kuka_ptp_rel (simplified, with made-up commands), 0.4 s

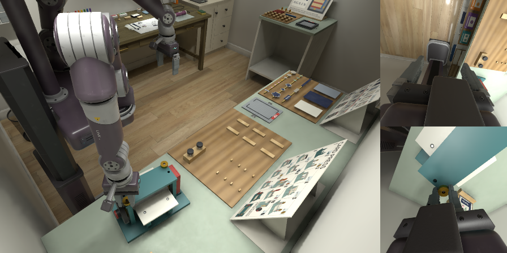R joints 120 16 43 120 -79 0 -90, -63 -396 1006, -1 -1 -100, 75 -66 0, 25. L joints -33 13 43 73 0 52 33, 411 -42 1148, 0 0 -100, 0 -100 0, 94. Torso joints 873. Base. Camera -198 -769 1679, 53 49 -69, 71 -70 5

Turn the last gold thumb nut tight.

R: PTP_REL {A1 -0.17, A2 -1.22, A3 1.48, A4 -0.37, A5 22.29, A6 0.00, A7 22.70}
R: GRIP(0.3)
L: PTP_REL {A1 -0.01, A2 0.13, A3 -0.05, A4 -0.12, A5 0.00, A6 0.06, A7 0.01}
